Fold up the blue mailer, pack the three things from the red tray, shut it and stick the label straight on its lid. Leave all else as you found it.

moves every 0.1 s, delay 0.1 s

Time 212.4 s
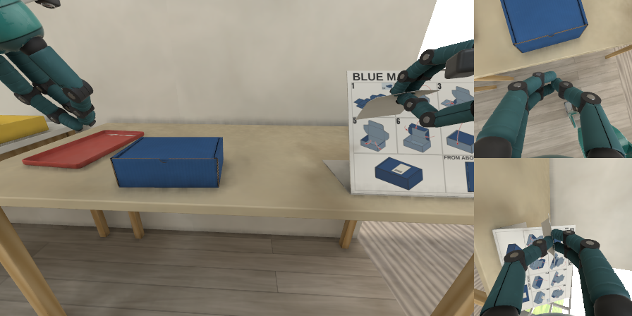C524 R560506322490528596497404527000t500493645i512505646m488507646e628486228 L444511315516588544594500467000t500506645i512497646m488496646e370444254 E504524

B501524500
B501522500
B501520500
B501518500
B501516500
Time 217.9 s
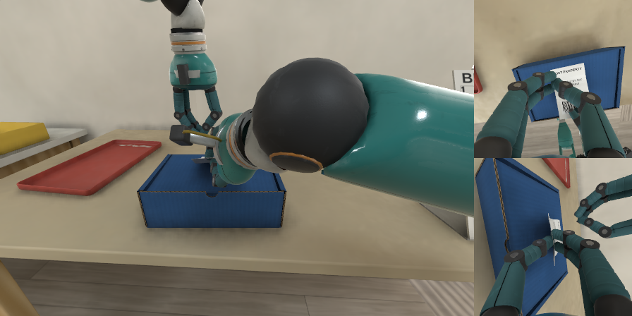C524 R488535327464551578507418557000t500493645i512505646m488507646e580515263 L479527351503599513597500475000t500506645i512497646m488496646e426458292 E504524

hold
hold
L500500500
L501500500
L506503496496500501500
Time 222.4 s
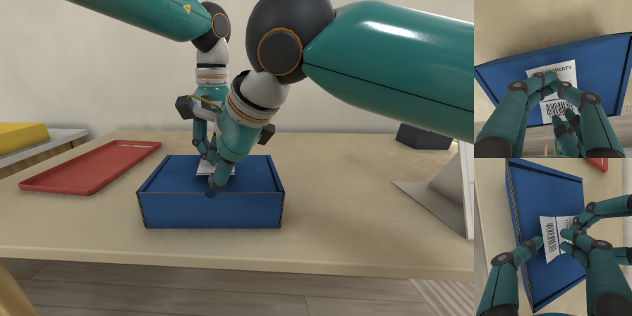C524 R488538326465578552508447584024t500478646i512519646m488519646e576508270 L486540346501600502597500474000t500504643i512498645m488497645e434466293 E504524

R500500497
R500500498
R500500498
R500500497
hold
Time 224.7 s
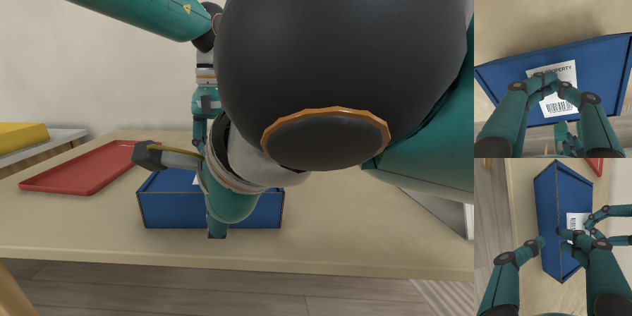C524 R489540303475567570501428570022t500480646i512519646m488519646e577516264 L486540346501600502597500474000t500504643i512498645m488497645e434466293 E504524

R506531504 L499510500
R505527509500500500500
R503516515e504499499
R501506518e501494504
R500502514
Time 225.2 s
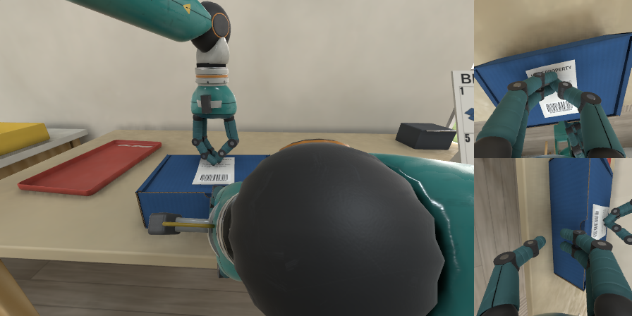C524 R491552306476566571500427568022t500480646i512519646m488519646e580518261 L486539346501600501597500474000t500504643i512498645m488497645e434466293 E504524

R500501506
hold
hold
Rm500502501 L498509498
L498509490t500497498i500501499m500501499
L498508481498500501500t500508501i500490501m500491501
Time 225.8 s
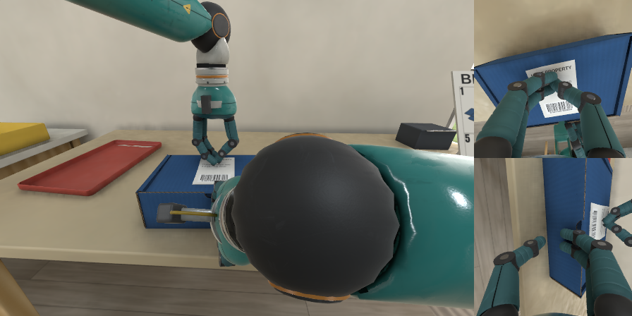C524 R491553308476566571500427568022t500480646i512519646m488518646e580518261 L486540345501600502597500474000t500504643i512499645m488498645e433465293 E504524

Rm500503501 L499508476t500516502i500483502m500484502
L499508476t500516503i500482503m500484503
L499507476t500515503i500483503m500484502
Rm500503501 L498508476t500512503i500486503m500487502
Rm500504501 L498508476t500509502i500488502m500490502
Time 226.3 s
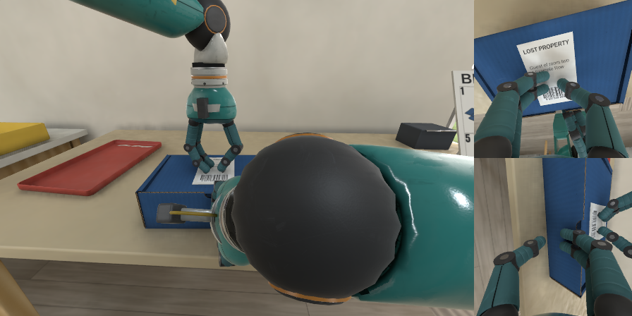C524 R491553308476566571500427568022t500480646i512519646m488518647e580518261 L486540334500600502597500474018t500518644i512483645m488483646e426462292 E504524

L498507477t500507502i500491502m500493502
L499507484t500498500i500500501m500501500
Lt500490497i500508499m500508498
Lt500484495i500513497m500512497
Rm500504500
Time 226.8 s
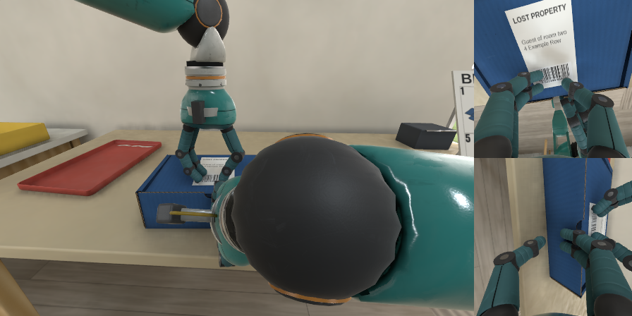C524 R491553308476566571500427568022t500480646i512519646m488518647e580518261 L485540327500600502597501474020t500517644i512479646m488481646e423461291 E504524

L501506498499500500500
L501506498504500502500t500510504i500494504m500494503
L501507497508500503500i500491504m500491503
Rm500505501 Lt500512504i500489504m500490504
L499508499501500501500t500512504i500490504m500490504
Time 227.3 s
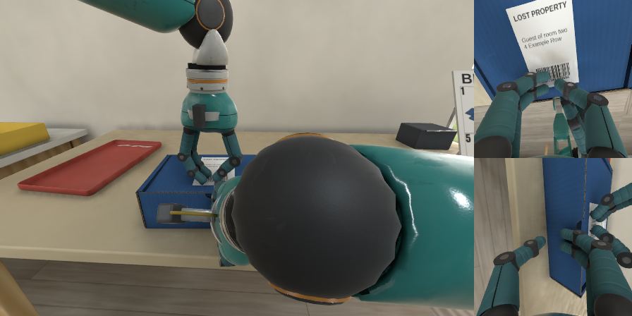C524 R491553308476566571500427568022t500480646i512519646m488518646e580518261 L486540327497600509597505475009t500512643i512485646m488485645e423460291 E504524

Lt500512504i500492503m500491504
Lt500513504i500493502m500490503
R500499500t500495500i500505500m500509501 L497506500t500516504i500490502m500487503
R501489491t500494500i500506500m500512501 L493491500t500520503i500487501m500483502
R503476482501500500500m500511501 L487473501500500499500t500520503i500488501m500484502
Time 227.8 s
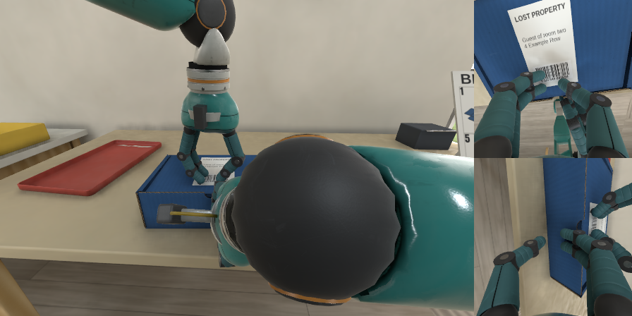C524 R492552307476567571500427569027t500478646i512521646m488522647e580518261 L485539327497600509597505475027t500520645i512476648m488477647e422458291 E504524

R508465486503500500500m500503500e505489505 L478460504502501498500t500508500i500498499m500497499
R514460496504500500500m500497500e511483508 L468460504502501496500t500495499i500504499m500505499
R520460504504500500500e518480506 L460464503503503495500t500492499
R527462508504499501500m500496499e527478501 L455468502505506494500t500493499i500504499m500505499
R535466512504498502500e541475493 L451472499508510494500
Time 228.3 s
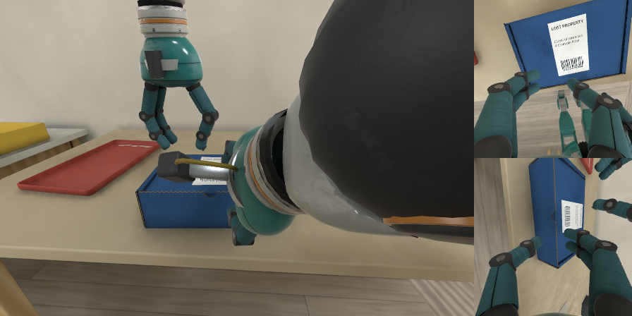C524 R499532304475562575500423564035t500474646i512525646m488527647e588509263 L469520328504599514596501471039t500529646i512473647m488473647e401447282 E504524

R543472515503497503500e551472483 L446478496510513493500
R549476517502496504500e558468473 L443481494513516492500t500499500
R551478518501495504500 L442483493514518492500
R553479518501495503500 L441485492514518492500
R549479517502496503500 L446485493513516493500
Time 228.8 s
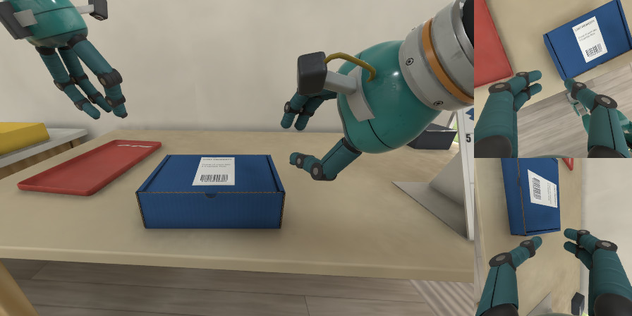C524 R523517313467557575500420560034t500474646i512525646m488525646e617491248 L440508326523592532584498446035t500526646i512474647m488474647e370446253 E504524

R531487511501498503500 L465490496508510496500
L488497499503504498500
R501502502
hold
hold
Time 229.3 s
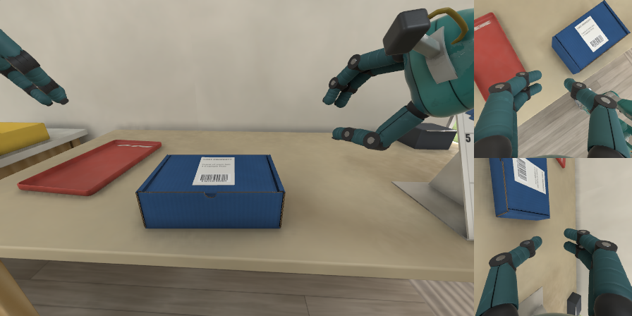C524 R534513316463555575501420560034t500474646i512525646m488525646e623485242 L428504324533587538576499436035t500526646i512474647m488474647e365445243 E504524

hold
R500501499
R500501498 L500501500
hold
L500501499
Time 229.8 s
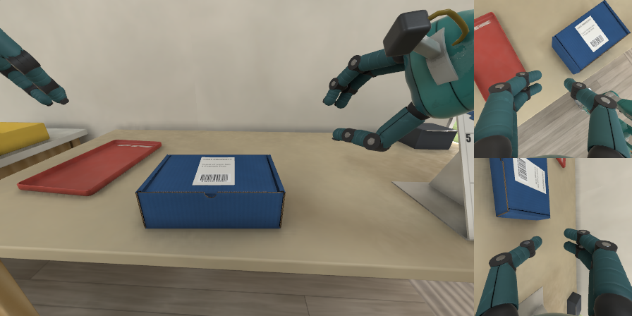C524 R534513316463555575501420559034t500474646i512525646m488525646e623485241 L428504324532587538576499436035t500526646i512474647m488474647e365445243 E504524

R500501500
hold
hold
hold
hold
